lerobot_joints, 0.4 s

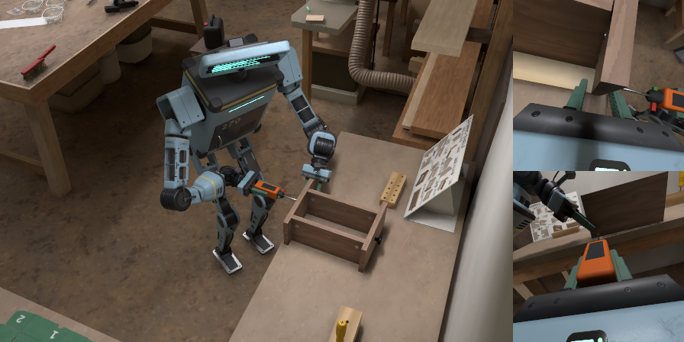R joints 64 32 -115 119 -72 -83 -75, 343 -36 789, 91 42 2, 42 -91 -2, 42. L joints 51 16 -28 111 44 -87 159, 505 61 824, 29 -54 -79, -89 -46 -1, 40. Torso joints 398. Base. Camera 1603 -899 2312, -62 40 -68, 58 81 -5
{"right_j1.pos": 63.8, "right_j2.pos": 32.2, "right_j3.pos": -115.1, "right_j4.pos": 118.8, "right_j5.pos": -71.6, "right_j6.pos": -82.9, "right_j7.pos": -75.3, "right_grip.pos": 38, "left_j1.pos": 51.4, "left_j2.pos": 16.0, "left_j3.pos": -27.9, "left_j4.pos": 111.0, "left_j5.pos": 43.7, "left_j6.pos": -87.5, "left_j7.pos": 159.3, "left_grip.pos": 36, "t1.pos": 398.3, "forward.pos": 0.0, "left.pos": 0.0, "turn_left.pos": 0.0}

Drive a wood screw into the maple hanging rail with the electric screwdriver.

{"right_j1.pos": 62.7, "right_j2.pos": 33.4, "right_j3.pos": -117.6, "right_j4.pos": 120.2, "right_j5.pos": -74.5, "right_j6.pos": -85.1, "right_j7.pos": -75.4, "right_grip.pos": 29, "left_j1.pos": 51.5, "left_j2.pos": 16.0, "left_j3.pos": -28.1, "left_j4.pos": 110.8, "left_j5.pos": 43.6, "left_j6.pos": -87.3, "left_j7.pos": 159.1, "left_grip.pos": 36, "t1.pos": 398.4, "forward.pos": 0.0, "left.pos": -0.1, "turn_left.pos": 0.0}
